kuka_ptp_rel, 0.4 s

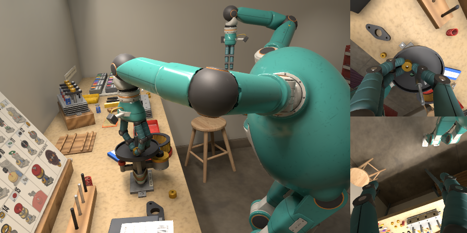R joints 103 135 -53 132 128 -101 -60, 248 -401 1081, 0 0 -100, 0 100 0, 126, tips 0 -75 146, 12 74 147, -12 74 147. L joints 115 96 -83 109 -73 91 17, 451 355 995, 0 0 -100, 93 -37 0, 13, tips 0 14 145, 12 -16 146, -12 -16 147. Torso joints 417. Base. Camera 125 1020 1374, 27 -89 -37, -96 -26 -6

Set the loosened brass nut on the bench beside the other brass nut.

L: PTP_REL {A1 -0.12, A2 0.04, A3 0.43, A4 -0.20, A5 0.07, A6 0.44, A7 19.97}
L: GRIP(0.0)
L: SET_thumb({thumb_x 0.0, thumb_y 1.1, thumb_z 0.4})
